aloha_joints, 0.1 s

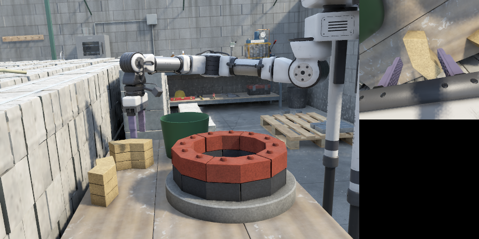R joints 29 93 -85 86 -87 95 -120, 795 143 124, 0 1 -100, 4 100 1, 72. Torso joints 608. Base. Camera 455 1151 389, 19 -96 -22, -98 -18 -5
[0.501, 1.629, -1.484, 1.498, -1.517, 1.655, -2.096, 0.65, 0.608, 0.000, 0.000, 0.000]

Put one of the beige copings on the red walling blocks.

[0.503, 1.623, -1.490, 1.504, -1.524, 1.648, -2.096, 0.65, 0.608, 0.000, 0.000, 0.000]
